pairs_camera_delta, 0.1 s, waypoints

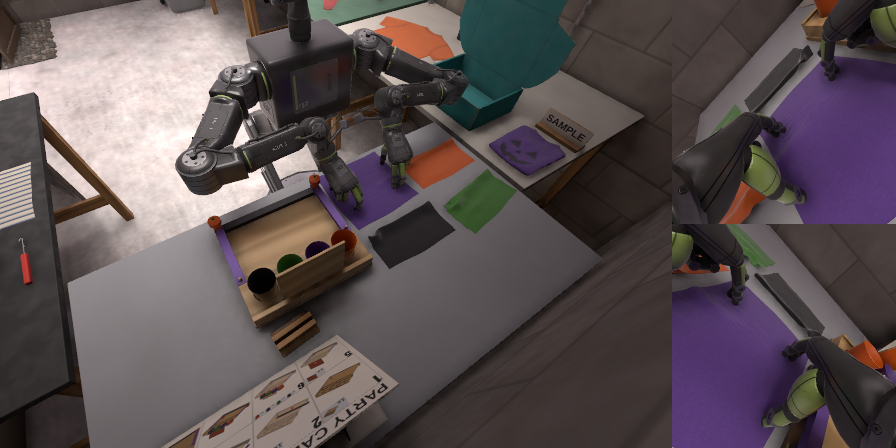R 27 -84 912, -2 56 83, 74 57 -37, 90, tips 15 -6 124, 24 99 126, 6 100 125, -10 40 66, -21 39 59. L 171 -164 969, -1 56 83, -34 -78 53, 90, tips 14 6 124, 24 -99 126, 6 -99 126, -10 -40 66, -21 -39 59. Base. Camera 725, 1 -56 -83

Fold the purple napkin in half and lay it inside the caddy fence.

R: position x=-1 y=+2 z=+3 rotation rx=+0.0 ry=+0.0 rz=+0.0 grip=-1 thumb thumb_x=+0 thumb_y=+1 thumb_z=+0 index index_x=+1 index_y=-1 index_z=+0 middle middle_x=+0 middle_y=+0 middle_z=+0 ring ring_x=+0 ring_y=+1 ring_z=+0 little little_x=+0 little_y=+0 little_z=+0 | L: position x=+0 y=+1 z=+1 rotation rx=+0.8 ry=+0.0 rz=+0.3 grip=+1 thumb thumb_x=+1 thumb_y=-1 thumb_z=+1 index index_x=+0 index_y=+0 index_z=+0 middle middle_x=+0 middle_y=+0 middle_z=+0 ring ring_x=+0 ring_y=-1 ring_z=+0 little little_x=+0 little_y=+0 little_z=+0 | base forward=+0 left=+0 turn_left=+0.0
